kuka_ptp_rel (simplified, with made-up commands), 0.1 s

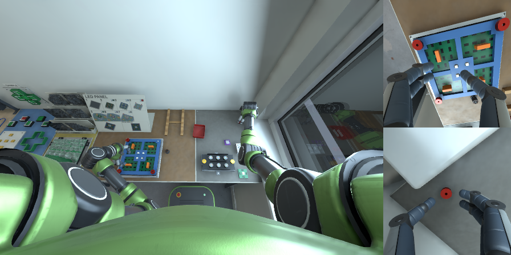R joints 15 26 60 -13 -48 -159, 663 -393 904, -1 1 -100, -86 51 1, 45, tips 0 -31 145, 12 31 146, -12 31 147. L joints 49 -15 122 36 -89 118, 332 409 977, 0 0 -100, 95 -31 0, 50, tips 0 34 146, 12 -33 146, -12 -33 146. Torso joints 767. Base. Head 0 60. Camera 100 0 1756, 50 0 -87, 0 -100 0

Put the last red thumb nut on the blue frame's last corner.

L: PTP_REL {A1 -0.02, A2 -0.06, A3 0.00, A4 -0.01, A5 0.06, A6 -0.02}
L: GRIP(50.1)
